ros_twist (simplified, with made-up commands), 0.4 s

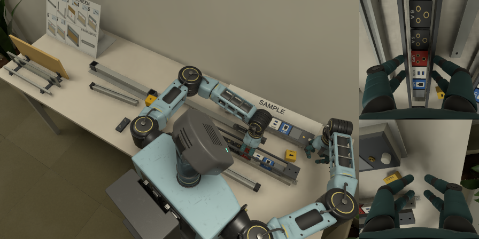R 599 -199 810, -1 0 -100, 14 -99 0, 20, tips 19 -18 131, 19 18 131, -19 18 131, -19 -18 131. L 424 14 807, -1 0 -100, 96 28 0, 51, tips 19 33 130, 19 -34 131, -19 -34 131, -19 33 131. Base. Camera -145 -217 1902, 34 42 -84, 74 -67 -3

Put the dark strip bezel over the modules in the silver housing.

right_twist: {linear: {x: 0.000, y: 0.000, z: 0.000}, angular: {x: 0.00, y: 0.00, z: 0.00}}
right_gripper: {position: 0.020}
right_thumb: {thumb_x: 0.000, thumb_y: 0.000, thumb_z: 0.000}
right_index: {index_x: 0.000, index_y: 0.000, index_z: 0.000}
right_middle: {middle_x: 0.000, middle_y: 0.000, middle_z: 0.000}
right_ring: {ring_x: 0.000, ring_y: 0.000, ring_z: 0.000}
left_twist: {linear: {x: -0.007, y: -0.013, z: -0.046}, angular: {x: 0.11, y: -0.34, z: -0.02}}
left_gripper: {position: 0.036}
left_thumb: {thumb_x: 0.000, thumb_y: 0.000, thumb_z: 0.000}
left_index: {index_x: 0.000, index_y: 0.000, index_z: 0.000}
left_middle: {middle_x: 0.000, middle_y: 0.000, middle_z: 0.000}
left_ring: {ring_x: 0.000, ring_y: 0.000, ring_z: 0.000}
cmd_vel: {linear: {x: 0.000, y: 0.000}, angular: {z: 0.000}}
